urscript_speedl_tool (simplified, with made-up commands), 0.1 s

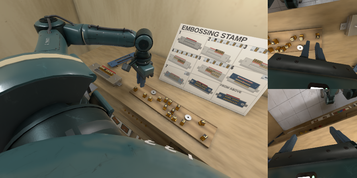R 438 184 -236, 0 100 0, -65 0 76, 110. L 33 373 390, -1 100 1, -48 -1 88, 19. Base. Head 49 47. Camera 442, 0 73 68, 100 0 0

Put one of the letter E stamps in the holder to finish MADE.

right: speedl(in_tool([0.000, 0.000, 0.000, 0.00, 0.00, 0.00]), a=5)
right: rq_move(0)
left: speedl(in_tool([-0.066, -0.233, 0.013, 0.00, 0.05, -0.94]), a=5)
left: rq_move(211)
set_base([0.000, 0.000, 0.00])
set_head([0.00, 0.00])
